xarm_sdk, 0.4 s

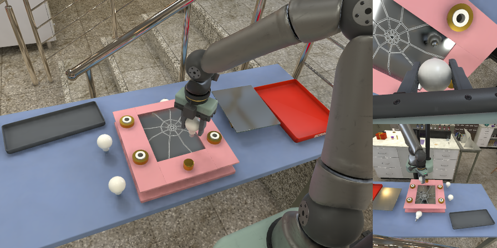R 445 104 1006, 0 -1 -100, -80 -60 0, 46. Base. Camera -72 414 1626, 62 -34 -71, -41 -91 8
arm.set_servo_cartesian([445.2, 104.4, 1005.8, 179.7, -0.5, -53.2])
arm.set_gripper_position(352)
base.move(0.0, 0.0, 0.0)

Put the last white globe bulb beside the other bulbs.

arm.set_servo_cartesian([448.9, 194.0, 1002.8, 179.9, -0.2, -104.4])
arm.set_gripper_position(322)
base.move(0.0, -0.2, 0.0)
